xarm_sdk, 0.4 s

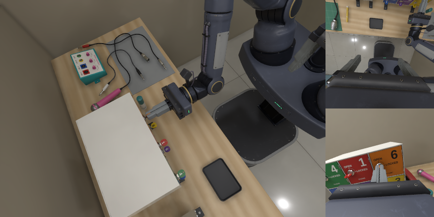R 623 -93 1019, 100 0 0, 0 -99 -16, 1. L 366 128 1269, 0 0 -100, 0 -100 0, 110. Camera 637 148 1563, -10 -40 -91, -87 47 -11
right.set_servo_cartesian([622.5, -92.7, 1019.1, -89.2, -81.0, -90.7])
right.set_gripper_position(6)
left.set_servo_cartesian([365.6, 128.5, 1269.2, 180.0, 0.1, 0.0])
left.set_gripper_position(850)

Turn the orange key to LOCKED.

right.set_servo_cartesian([623.7, -93.5, 1018.3, -89.8, -33.9, -90.2])
right.set_gripper_position(0)
left.set_servo_cartesian([365.8, 128.2, 1269.1, 180.0, 0.1, 0.0])
